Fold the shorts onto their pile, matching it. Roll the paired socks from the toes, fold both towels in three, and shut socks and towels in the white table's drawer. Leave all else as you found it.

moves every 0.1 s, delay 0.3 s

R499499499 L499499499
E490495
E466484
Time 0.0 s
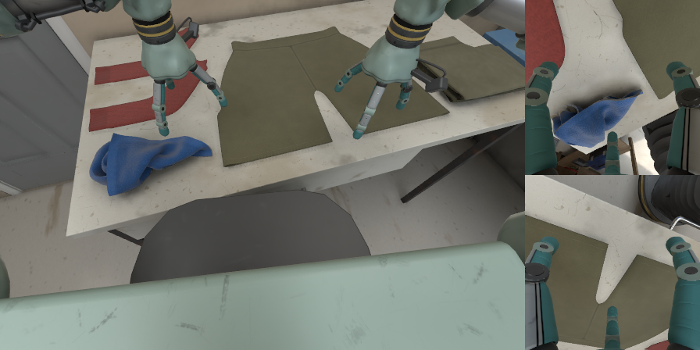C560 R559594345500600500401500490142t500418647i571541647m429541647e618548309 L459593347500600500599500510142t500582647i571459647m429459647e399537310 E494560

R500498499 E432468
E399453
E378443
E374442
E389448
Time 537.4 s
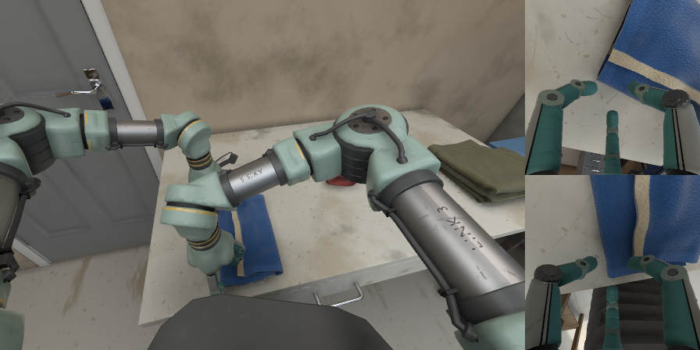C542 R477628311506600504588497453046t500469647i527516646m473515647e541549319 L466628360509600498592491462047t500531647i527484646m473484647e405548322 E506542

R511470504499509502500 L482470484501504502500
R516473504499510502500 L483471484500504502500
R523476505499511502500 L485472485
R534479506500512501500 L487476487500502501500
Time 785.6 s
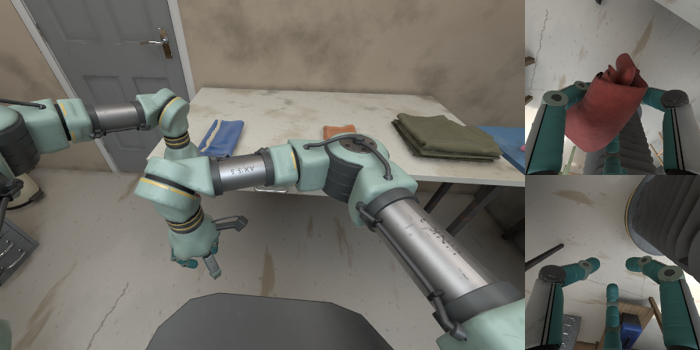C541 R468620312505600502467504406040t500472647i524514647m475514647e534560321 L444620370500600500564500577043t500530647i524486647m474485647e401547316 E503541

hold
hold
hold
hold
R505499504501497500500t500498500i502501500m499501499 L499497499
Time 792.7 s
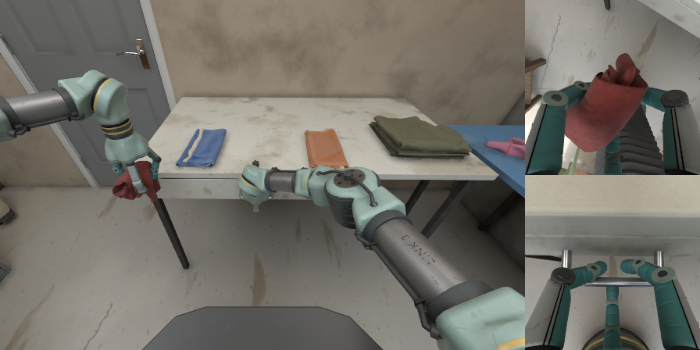C540 R497655400500584554586527458022t500484647i517510647m482511646e544577323 L420605366500600500560500580043t500530647i524486647m474485647e389540303 E500540

Rt500506500i495497500m504498501
Rt500506500i495498500m504498501
Rt500506499i495498500m504497500
Ri495497500m505497500
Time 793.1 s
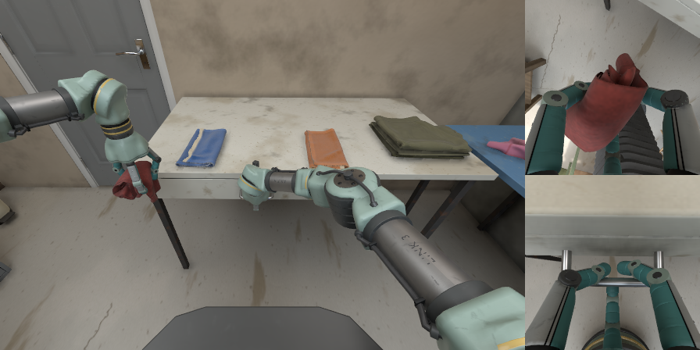C540 R497655400500584554586527458011t500490647i513507647m486508647e544577323 L420605366500600500560500580043t500530647i524486647m474485647e389539303 E500540

Ri495497500m505497500
Ri495497500m505497500
Rt500508496i493496495m508496495
Rt500518489i481489485m519489485
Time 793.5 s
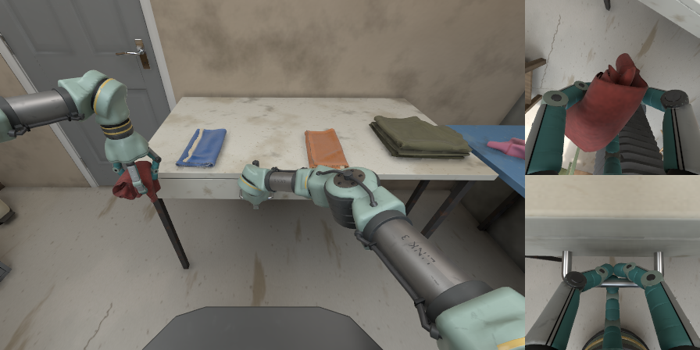C540 R497655400500584554586527458002t500493648i508505647m490506648e544577323 L420605366500600500560500580043t500530647i524486647m474485647e389539303 E500540

Rt500527481i471483473m529483473
Rt500529479i470482471m531482471
Rt500527480i471482472m530483473
Rt500527481
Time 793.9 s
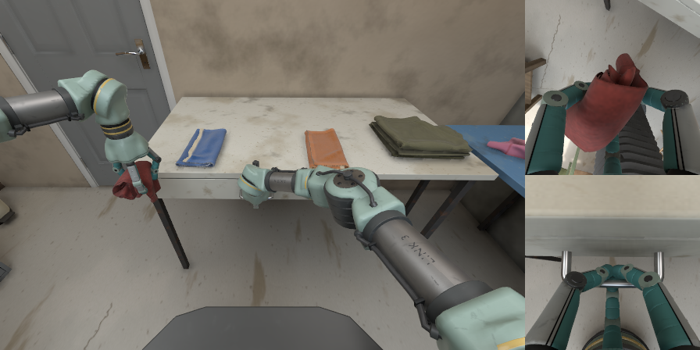C540 R497655400500584554586527458000t500495647i504504646m493504646e544577323 L420605366500600500560500580043t500530647i524486647m474485647e389539303 E500540

Ri472482473 L501498498
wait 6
R501497495
R501497494
R501497491
R501497490
R501497487
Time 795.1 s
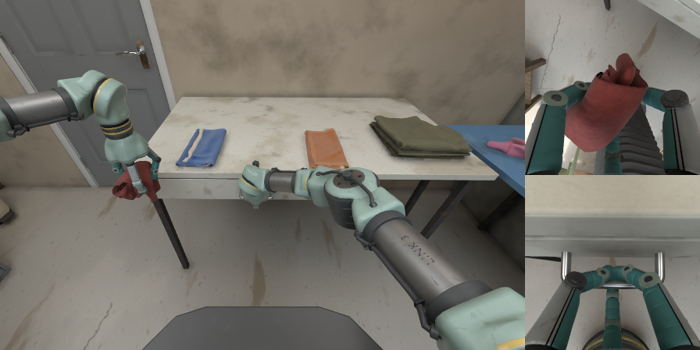C540 R497655400500584554586527458000t500495646i504504645m494504645e544577323 L420605366500600500560500580043t500530647i524486647m474485647e389539303 E500540

R502497486
R502497484
R502497483
R501497482
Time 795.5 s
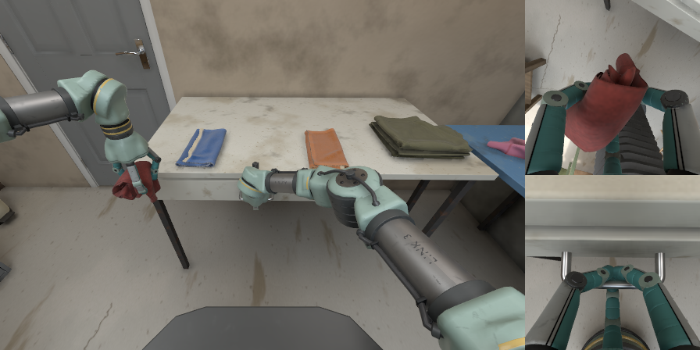C540 R496655397500584555586527458000t500495646i504504645m494504645e546576323 L420605366500600500560500580043t500530647i524486647m474485647e389539303 E500540

R501497481
R501497478
R501497475
R501497472
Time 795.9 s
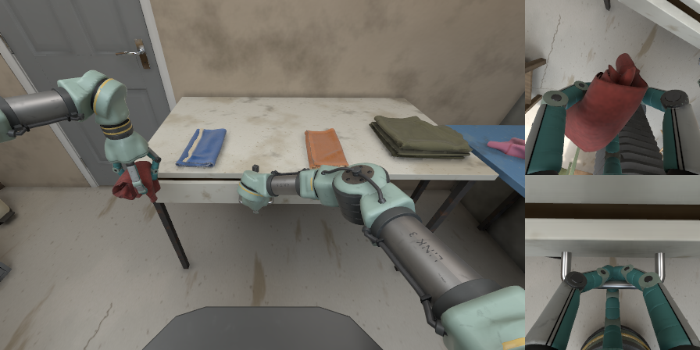C540 R496655393500584555586527458000t500495646i504504645m494504645e549575324 L420605366500600500560500580043t500530647i524486647m474485647e389539303 E500540

R502497469
R502497467
R501497465
R501497463
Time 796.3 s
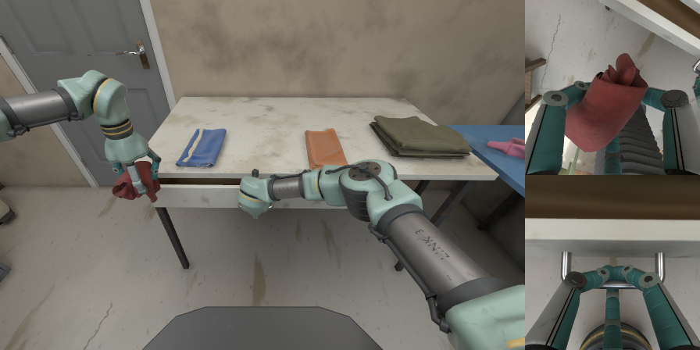C540 R496655388500584555586527458000t500495646i504504645m494504645e552574324 L420605366500600500560500580043t500530647i524486647m474485647e389539303 E500540

R502497461
R502497460
R502497459
R502497458
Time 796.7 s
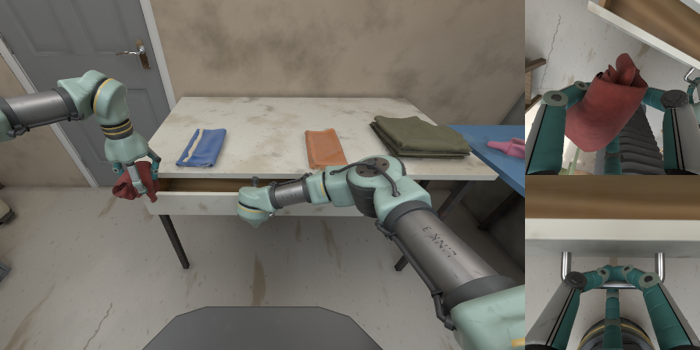C540 R496655377500584555586527458000t500495646i504504645m494504645e555571325 L420605366500600500560500580043t500530647i524486647m474485647e389539303 E500540

R502497458
R502497458
R502497458
R502497459
